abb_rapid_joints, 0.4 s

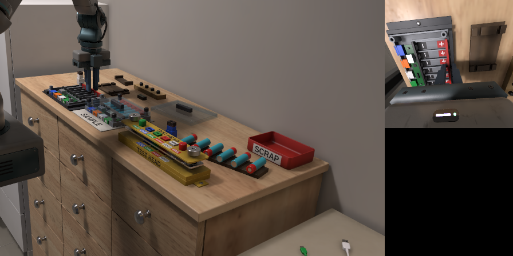R joints -23 42 11 98 -11 41 -46, 517 279 932, 0 0 -100, 100 -7 0, 14. Torso joints 585. Base. Camera -175 -923 1336, 65 67 -36, 74 -67 7
MoveAbsJ [-23.1,41.8,11.3,98.2,-11.4,41.3,-45.9], vmax, fine, tool0;
g_MoveTo 13.7;
Set_torso [585.2];
Set_base [0.0,0.0,0.0];

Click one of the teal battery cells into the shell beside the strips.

MoveAbsJ [-20.7,36.8,12.6,99.1,-10.6,45.3,-48.2], vmax, fine, tool0;
g_MoveTo 53.7;
